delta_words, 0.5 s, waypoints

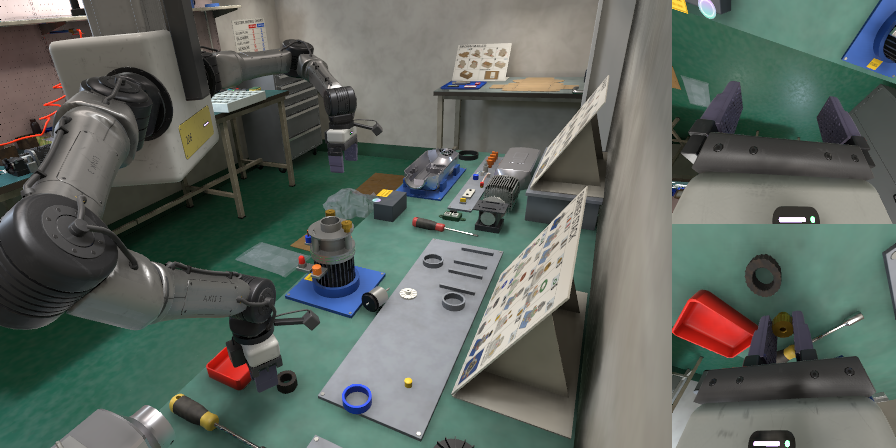R -179 582 568, 0 100 -1, 48 -1 -88, 23. L -10 405 1192, 0 100 0, -40 0 -92, 94. Base. Camera 637, -4 45 89, 100 8 0

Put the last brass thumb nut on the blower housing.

R right 43 up 96 away 168 cw 5 close 23 L away 1 tipaway 0
